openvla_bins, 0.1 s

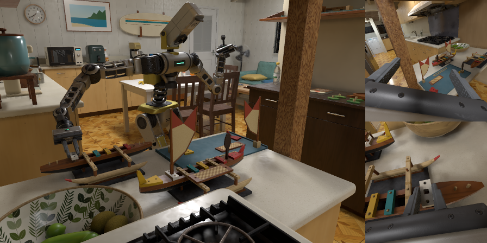R -447 130 1072, 45 75 -49, -84 16 -53, 25. L 283 -435 1646, 0 36 -93, -92 36 14, 110. Base. Camera 1276, 0 -96 -29

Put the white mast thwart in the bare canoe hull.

128 128 128 128 128 128 0 128 128 128 128 128 128 255 128 128 128
